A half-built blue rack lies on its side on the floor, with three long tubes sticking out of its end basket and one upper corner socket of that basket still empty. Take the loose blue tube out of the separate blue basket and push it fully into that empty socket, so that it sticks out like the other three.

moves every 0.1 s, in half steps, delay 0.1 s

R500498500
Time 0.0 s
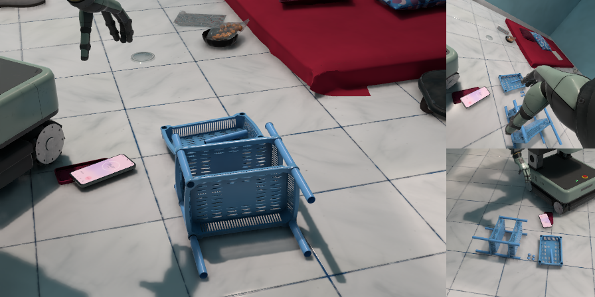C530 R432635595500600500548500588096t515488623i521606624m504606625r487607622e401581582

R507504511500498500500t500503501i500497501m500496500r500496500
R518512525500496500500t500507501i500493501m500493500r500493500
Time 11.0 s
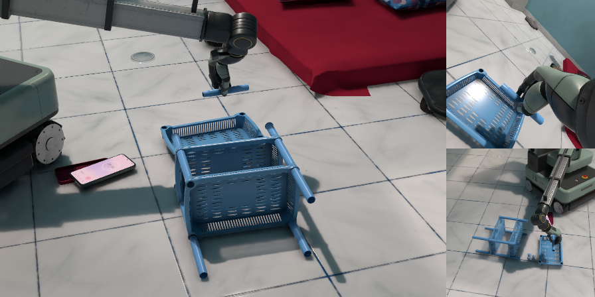C530 R494701678505600503450500587013t516531624i521560625m503558625r487554621e484645653

R499466474500510500500
R495446453502516501500
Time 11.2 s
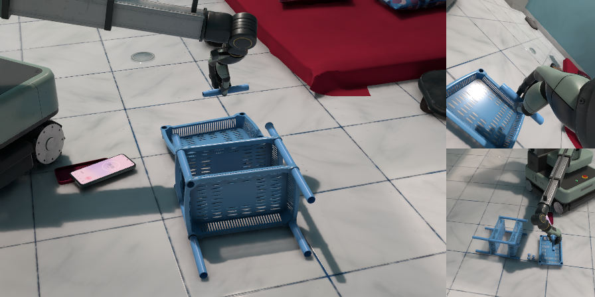C530 R494700677505600503451500587013t516531624i521560625m503558625r487554621e484644652

R493438438503522502500
R491436416504530500500
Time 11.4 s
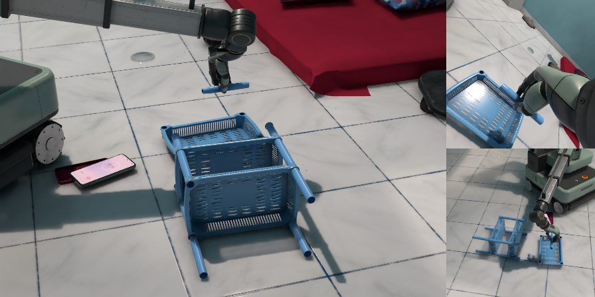C530 R494696674505600503455500589013t516531624i521560625m503558625r487554621e483641648

R492442400504536500500
R490456390506540501500
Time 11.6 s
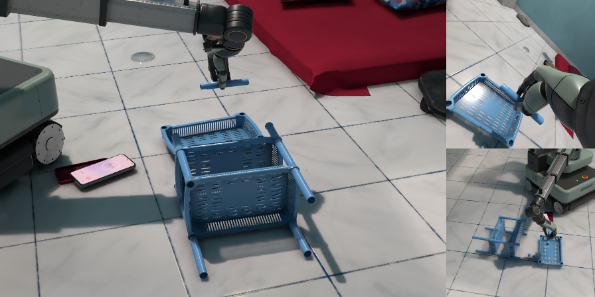C530 R493690667505600504462498593013t516531624i521560625m503558625r487554621e480636641

R492468388506542501500
R490482390507542500500
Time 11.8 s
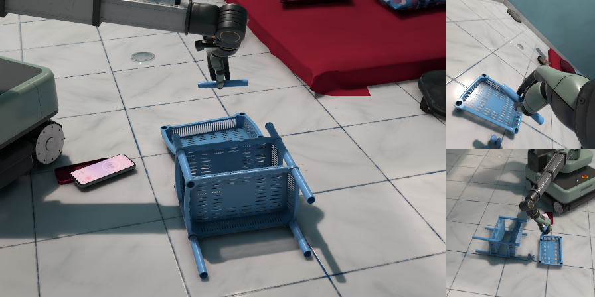C530 R492686657505600505474497597013t516531624i521560625m503558625r487554621e476632630

R490492394505542499500
R488498398505542499500t498522492i499486495
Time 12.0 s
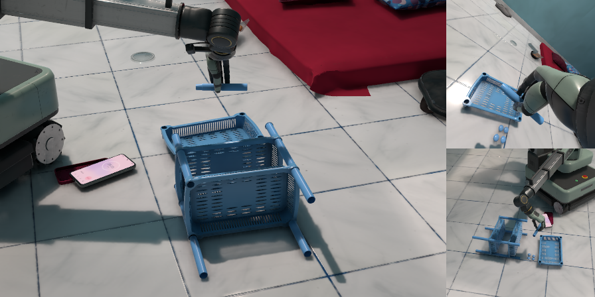C530 R492684647506600507487494599013t516531624i521560625m503558625r487554621e471631620

R489500401505542499500
R491498402505544499500
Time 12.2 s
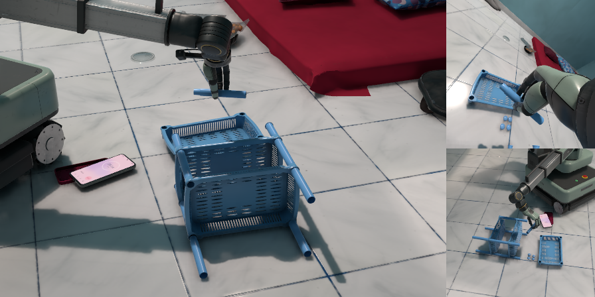C530 R491684638507599508500492600013t516531624i521560625m503558625r487554621e466631611

R492498403505544499500
R491498404505544496500
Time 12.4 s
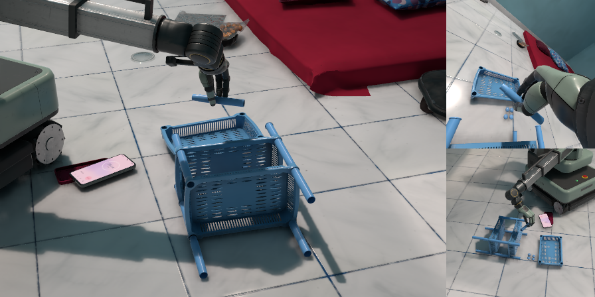C530 R490684629508599509514490599013t515531624i521560625m503558625r487555621e461632603

R490498406505542496500
R489498408505542496500
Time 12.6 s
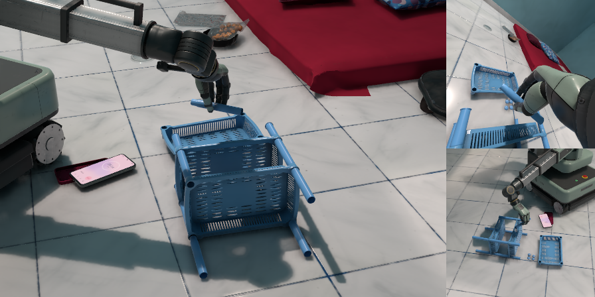C530 R489684620510599509527488595013t515531624i521560625m503558625r487555621e456632595

R490498406505542496500
R489500405503542495500
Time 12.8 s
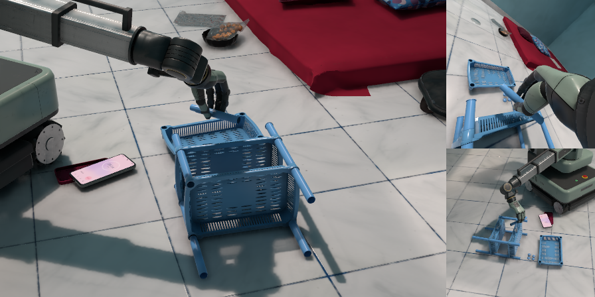C530 R488683612513599510540486591013t515531624i521560625m503558625r487555621e451633589

R490500403503544495500
R489500401503544495500
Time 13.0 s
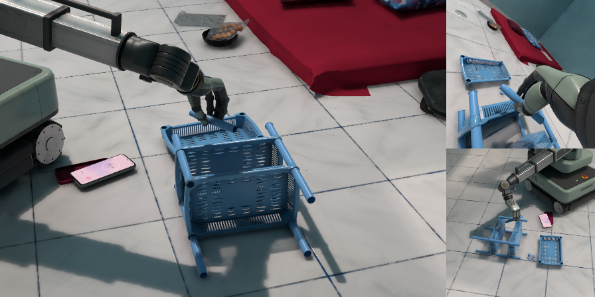C530 R488683603515598509551484584013t515531624i521560625m503558625r487555621e446633583

R490498399503544495500
R490498394503542495500
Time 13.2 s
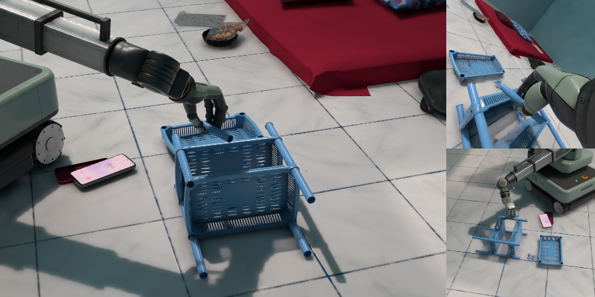C530 R487684594518598508562482576013t515531624i521560625m503558625r487555621e441634577

R489498389503542495500
R487498383501542494500
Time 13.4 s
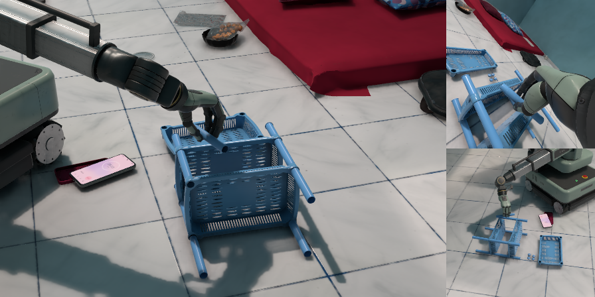C530 R486684584521598507571480567013t515531624i521560625m503558625r487555621e437635571

R487500381501540494500
R488508379500536496500
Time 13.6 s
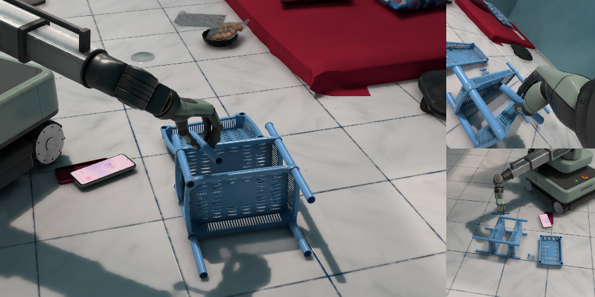C530 R485684574523597505579478557013t515531624i521560625m503558625r487555621e432635565

R489520384500532496500
R490540406499522497500
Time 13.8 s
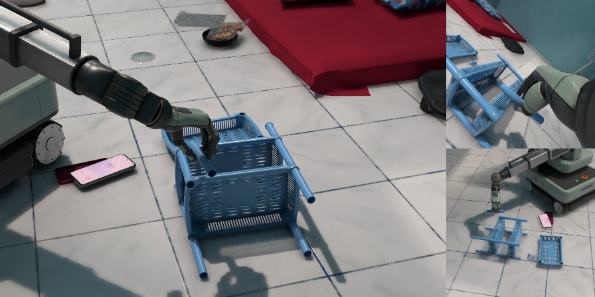C530 R484684563525597503585476547013t515531624i521560625m503558625r487555621e429636559

R493556433499514497500
R495562462498506499500
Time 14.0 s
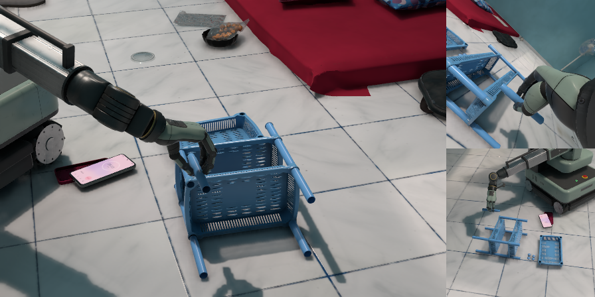C530 R483687553526596502588475540013t515531624i521560625m503558625r487555621e427640553

R497556482
R499546495
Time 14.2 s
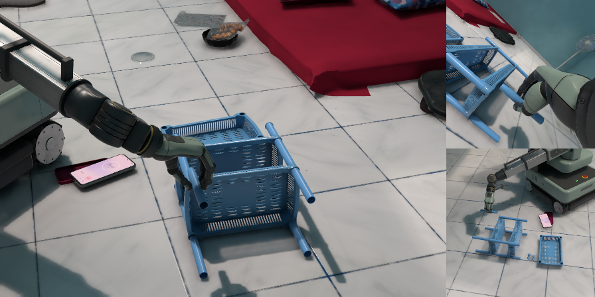C530 R482693549527596501589475537013t515531624i521560625m503558625r487555621e426645549

R499536497
R499524502
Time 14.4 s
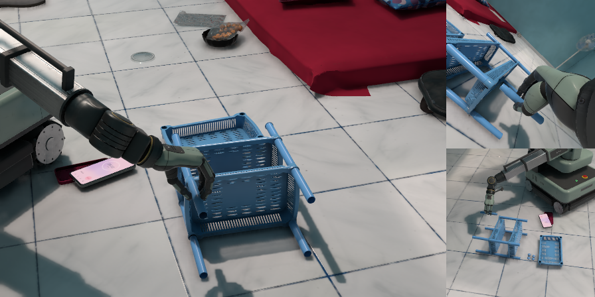C530 R482698548527596500589475537013t515531624i521560625m503558625r487555621e426649549

R499514502
R501506503
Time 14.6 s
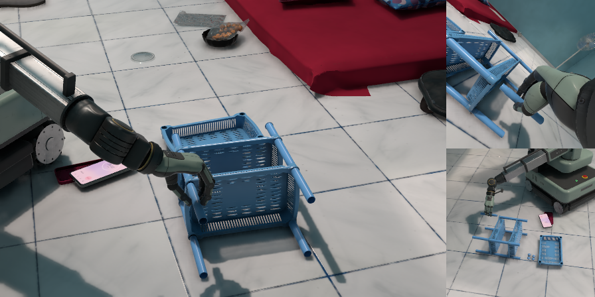C530 R482701548527596500589475537013t515531624i521560625m503558625r487555621e426651549

hold
hold
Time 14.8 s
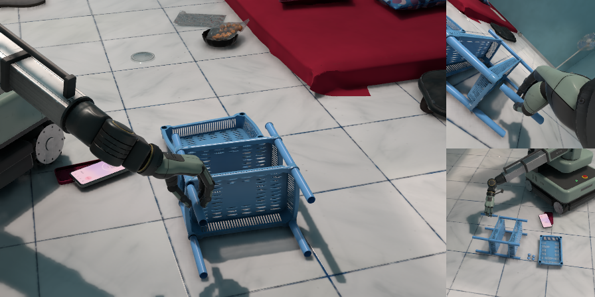C530 R482702548527596500589475537013t515531624i521560625m503558625r487555621e426652549

R500498500
Rt498522492m501493497r501498500
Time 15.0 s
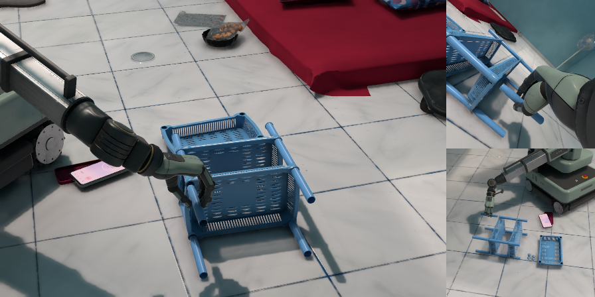C530 R482702548527596500589475537013t515531624i521560625m503558625r487555621e426652549

hold
hold
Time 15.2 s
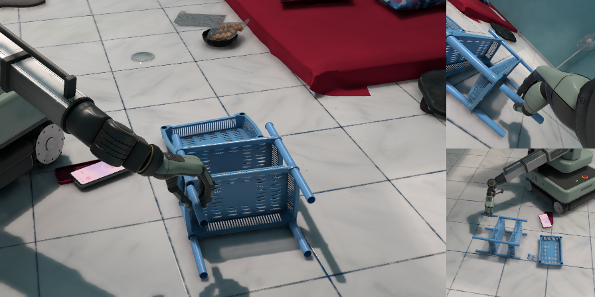C530 R482702548527596500589475537013t515531624i521560625m504558625r487555622e426652549

R500500504498504499500r501496498
R500500507498506499500
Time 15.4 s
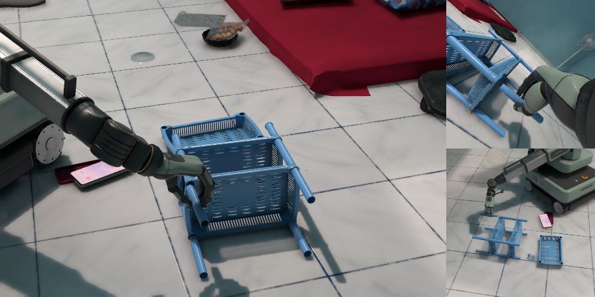C530 R482702548527596500589475537013t515531624i521560625m504558625r488556622e426652549

R498500511
R497498512
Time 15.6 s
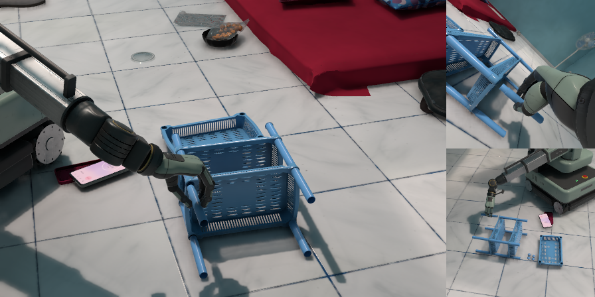C530 R482702548527596499590475536013t515531624i521560625m504558625r488555622e426652550

R498498511
R498498508
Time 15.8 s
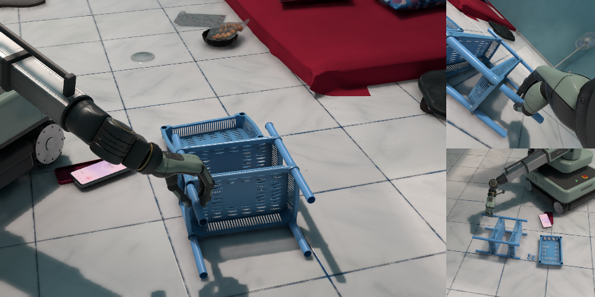C530 R482702550527596499590475535013t515531624i521560625m504558625r488555622e426652551

R499498506
R499498506
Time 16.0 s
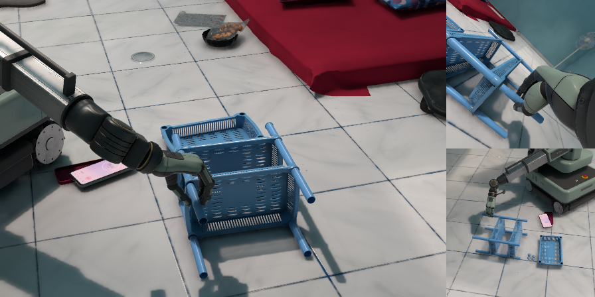C530 R482702550527596499590475535013t515531624i521560625m504558625r488555622e425652552

hold
R498498503
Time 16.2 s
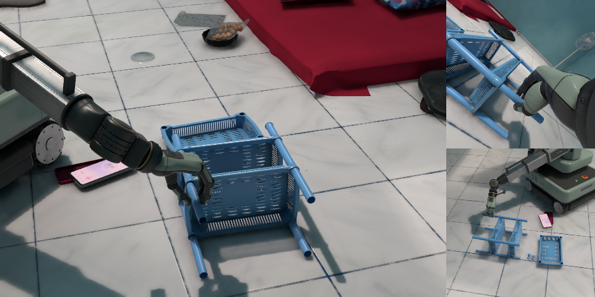C530 R482702551527596499590475535013t515531624i521560625m504558625r488555622e425652552

R496498502
R496498502
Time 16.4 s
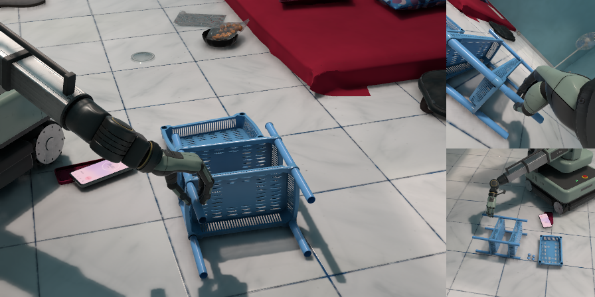C530 R482702551527596499590475535013t515531624i521560625m504558625r488555622e425652553

R498500503
hold
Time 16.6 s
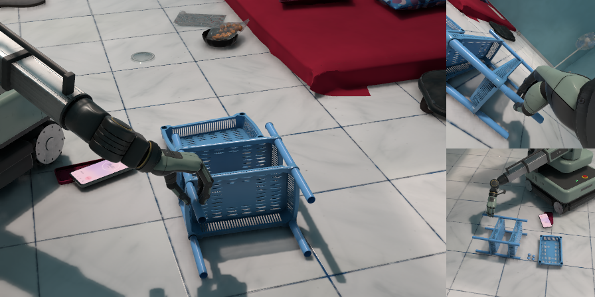C530 R481702551527596499590475535013t515531624i521560625m504558625r488555622e425652553

R501498503t500522492m501493497r500497499
R501494503
